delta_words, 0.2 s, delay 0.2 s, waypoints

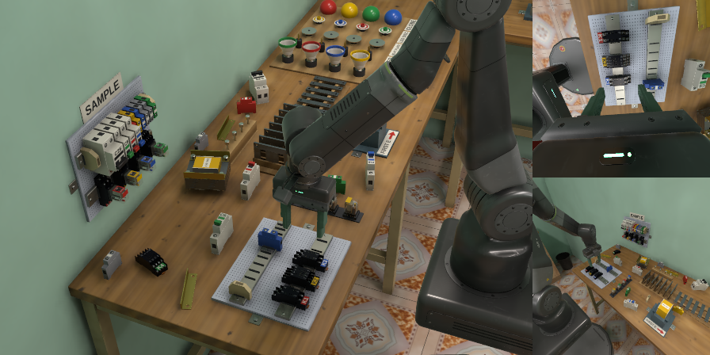R 43 926 990, -1 100 0, -92 -1 40, 60. Base. Camera 1058, -2 63 78, 100 3 0

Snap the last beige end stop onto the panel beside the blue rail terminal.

R right 12 up 4 away 58 tipaway 0 B500500500
